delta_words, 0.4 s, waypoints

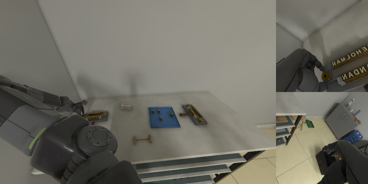R 482 265 -229, 0 100 0, 82 0 57, 96, tips 15 -12 123, 21 106 124, 4 106 125, -13 107 122, -28 104 102. L -436 521 497, 0 100 0, 25 0 -97, 14, tips 15 -27 124, 15 -67 126, 7 -45 62, -10 -43 56, -22 -41 51. Base. Head 55 32. Camera 576, -1 54 84, 100 2 0

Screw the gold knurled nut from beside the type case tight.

R left 1 tipaway 0 L near 1 ccw 48 open 3t501502500i500499500m500502510r500502508l501501504 B500500500
